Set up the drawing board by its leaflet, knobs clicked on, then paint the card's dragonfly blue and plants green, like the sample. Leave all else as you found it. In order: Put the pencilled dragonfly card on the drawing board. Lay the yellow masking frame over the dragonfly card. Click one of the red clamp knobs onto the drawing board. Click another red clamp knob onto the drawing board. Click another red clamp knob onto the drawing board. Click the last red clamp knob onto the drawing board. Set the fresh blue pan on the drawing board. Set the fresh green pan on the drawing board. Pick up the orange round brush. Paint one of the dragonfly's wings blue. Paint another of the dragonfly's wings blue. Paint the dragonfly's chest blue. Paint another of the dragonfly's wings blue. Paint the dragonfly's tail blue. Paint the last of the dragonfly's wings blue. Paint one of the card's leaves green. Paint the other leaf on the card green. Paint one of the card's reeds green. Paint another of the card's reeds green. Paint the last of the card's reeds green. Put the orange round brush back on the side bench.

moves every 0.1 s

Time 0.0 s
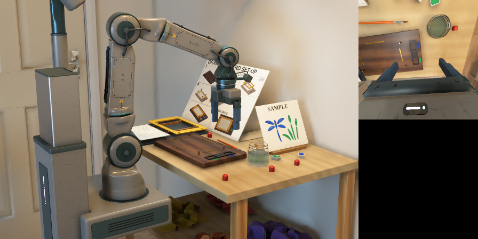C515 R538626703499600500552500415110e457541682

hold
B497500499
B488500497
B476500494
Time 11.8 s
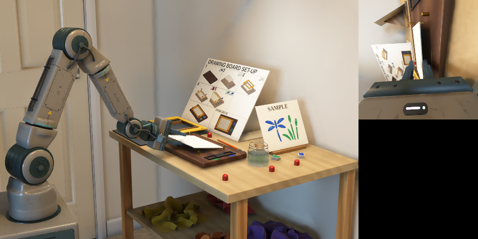C515 R503647732577539551467592478024e418551673

R500507499489500516500
R498506498490500515500
R498504498491500513500
R497502499493500511500
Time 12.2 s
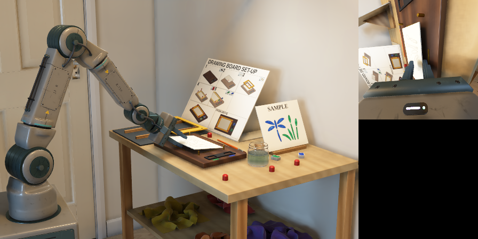C515 R502649731566561544449579466024e415549670

R496501499494500509500
R496500497496500507500
R494500496497500505500
R494500495497500505500
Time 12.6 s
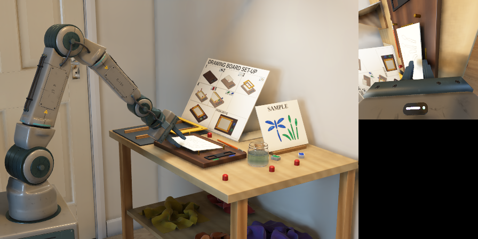C515 R501649730559570539441571462024e413548670

R492497496495500506500
R493485496493500510500
R492474500490500515500
R495472506487501521500
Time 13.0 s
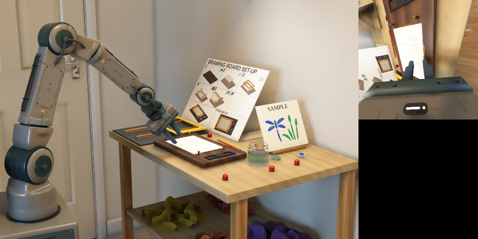C515 R497644729549581533432558455024e407547670

R496477513483502526500
R497483519481502528500
R497487520482502528500
R497492518485501523500
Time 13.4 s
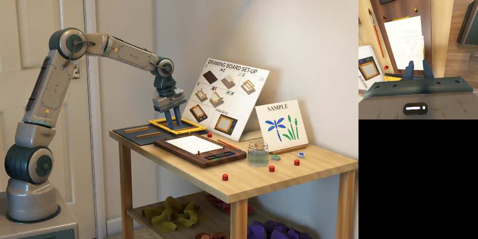C515 R496636735520597513418524448024e415555684

R499495512489501517500
R499497506495500509500
R500499502
R500500500500500500500
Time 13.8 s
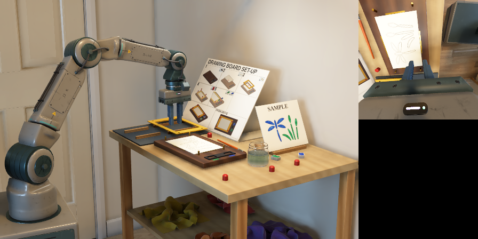C515 R495634739500600500415500448024e423561691

hold
hold
R489491503500501500500
R475484509
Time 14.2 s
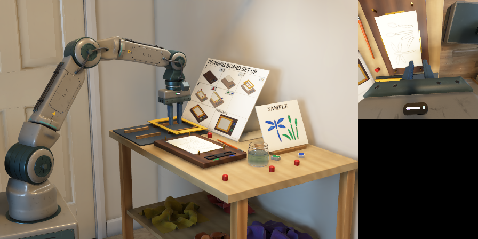C515 R494633739500600500414500448024e422561690

R457487515500503500500
R446497520500504500500
R440505522500505501500
R438508523500505500500
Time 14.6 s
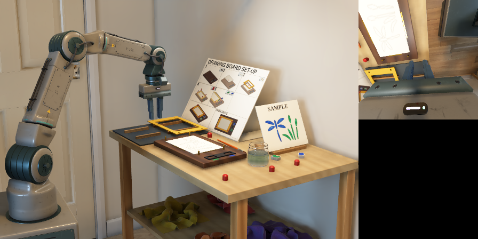C515 R474631747500600500412500452024e410555688

R438511522500505500500
R439512522500504500500
R446515519500504501500
R453517517500503501500
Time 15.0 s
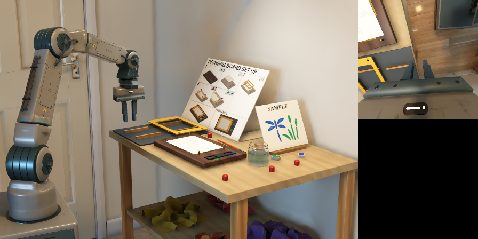C515 R450636756500600500409500458024e400553687

R462518513500502501500
R472516510
R485510505
hold
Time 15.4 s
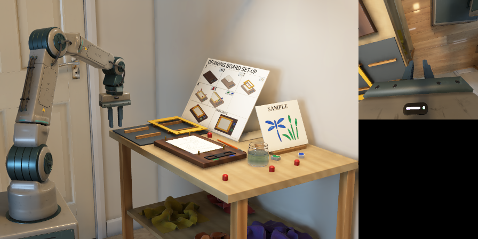C515 R438642760500600500408500460024e396553689

hold
hold
hold
R500500500 B506500502
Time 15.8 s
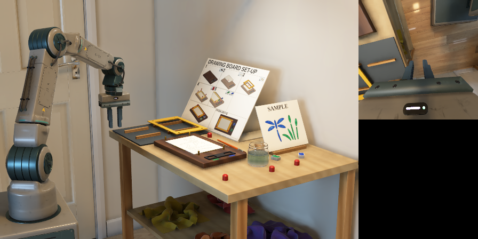C515 R438642760500600500408500460024e396553689

B517500505
B531500509
B543501514
B553501518
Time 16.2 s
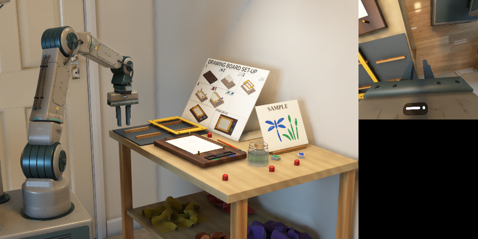C515 R447642767500600500409500457024e405553694

B561501519
B566501518
B568502520
B568502521
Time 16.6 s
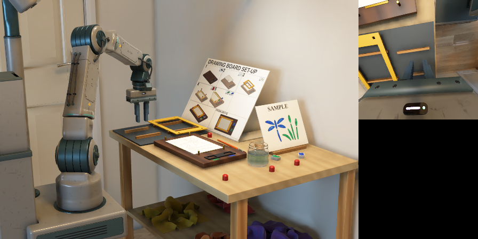C515 R464642782500600500412500452024e425553706

B565501518
B559501514
B551501514
B541501513
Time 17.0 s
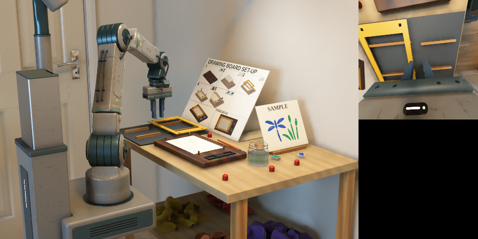C515 R477642795499600500414499449024e444553719

B529501508
B516500502
hold
hold
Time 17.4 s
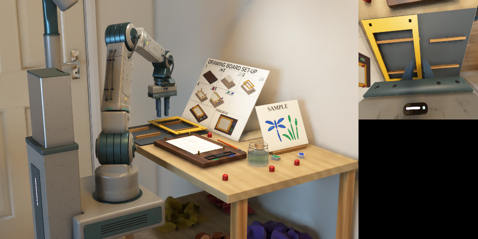C515 R482642800500600500415499448024e450553724

hold
hold
hold
R500509501500500500514
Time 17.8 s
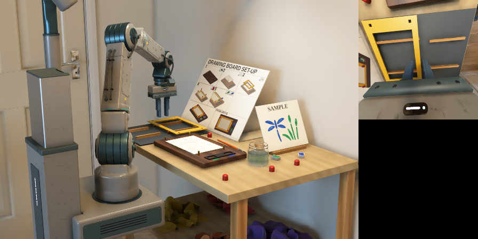C515 R482642800500600500415500448024e450553724

R501519502
R501524502
R501522501
R500518499
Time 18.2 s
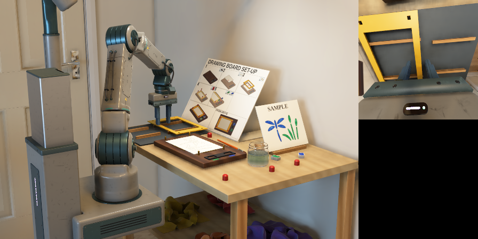C515 R482650800500600500415499448038e450555727

R500516500
R500510500
hold
hold
hold
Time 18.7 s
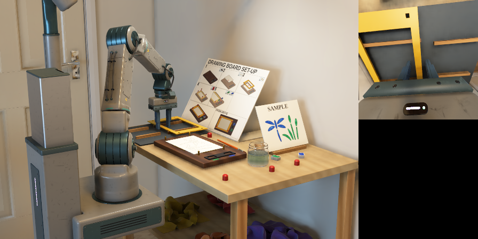C515 R482655800500600500415499448038e451556729

R500499500500500499462
hold
hold
hold
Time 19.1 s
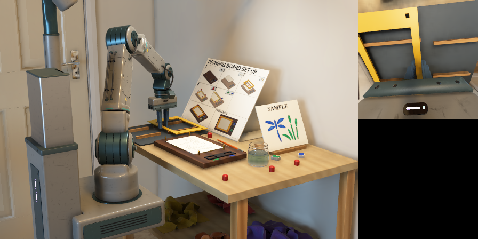C515 R482655800500600500415500448016e450556729

R500498499
R501487497
R502474493
R504468483
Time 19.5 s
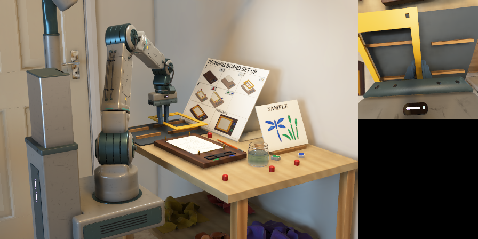C515 R483648799500600500415500448016e450554726

R506471471
R511482454500499500500
R514493441
R516499434500499500500
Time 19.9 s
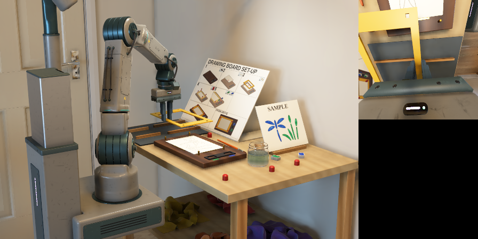C515 R487642779500600500415500447016e451547710

R515500434
R516500434499499500500
R516501434499499500500
R515502435
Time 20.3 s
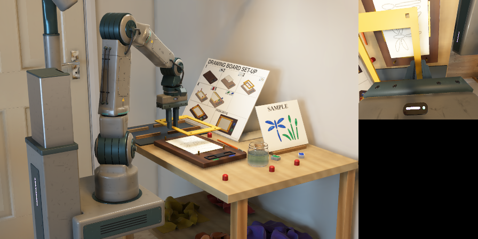C515 R492642755500600500416500446016e452542689

R514503439500499500500
R512505450
R510508463
R507512473
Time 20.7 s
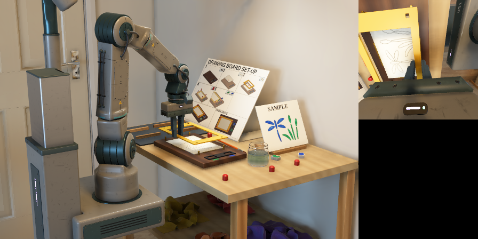C515 R497644734500600501416500445016e451541674

R505513480
R503508488
hold
hold
hold
